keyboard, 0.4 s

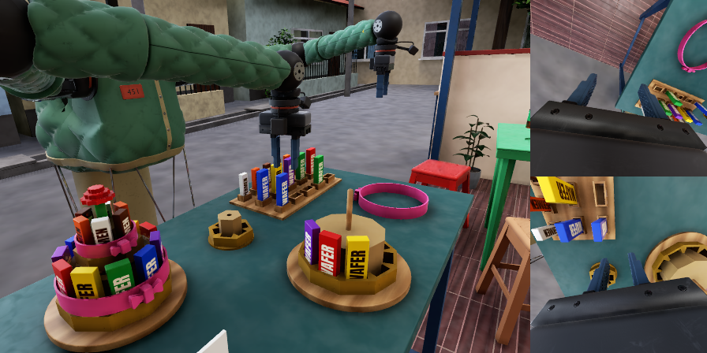R 40 236 739, 0 100 -1, 90 0 -44, 34. L 394 124 1139, 0 100 0, -48 0 -88, 74. Base. Camera 391, -1 34 94, 100 4 0

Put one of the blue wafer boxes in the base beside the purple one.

R> a7 f11 w44 e9
